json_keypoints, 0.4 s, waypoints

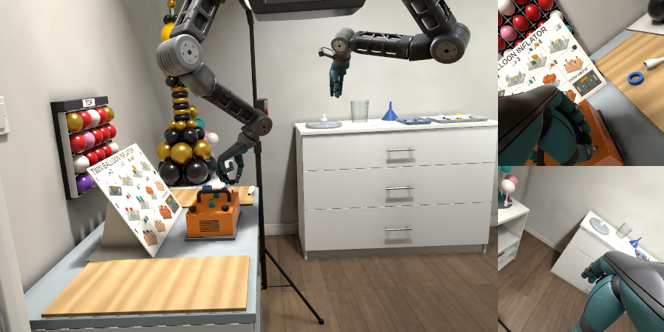R 370 -139 394, 0 0 -100, 100 -1 0, 96, tips 15 -12 123, 21 106 124, 4 106 125, -13 107 122. L 72 265 136, -1 1 -100, 2 -100 -1, 17, tips 15 -28 124, 24 -57 125, 6 -61 125, -10 -43 56. Base. Camera -1239 100 476, 97 7 -22, 6 -100 -6
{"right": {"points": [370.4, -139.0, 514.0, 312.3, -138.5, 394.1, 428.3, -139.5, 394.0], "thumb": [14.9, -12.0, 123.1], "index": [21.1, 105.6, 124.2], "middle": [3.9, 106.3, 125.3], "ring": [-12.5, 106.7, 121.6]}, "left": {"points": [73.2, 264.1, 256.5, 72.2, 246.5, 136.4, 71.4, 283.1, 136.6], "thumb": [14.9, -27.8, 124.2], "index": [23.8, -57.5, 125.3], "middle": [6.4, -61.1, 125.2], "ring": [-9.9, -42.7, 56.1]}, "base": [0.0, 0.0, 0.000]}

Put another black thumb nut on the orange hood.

{"left": {"points": [72.9, 264.7, 248.0, 71.7, 254.7, 128.0, 71.2, 276.0, 128.1], "thumb": [15.9, -35.9, 122.3], "index": [22.8, -53.3, 124.3], "middle": [6.3, -57.8, 123.9], "ring": [-9.9, -42.4, 56.4]}, "base": [-0.2, 0.0, 0.000]}
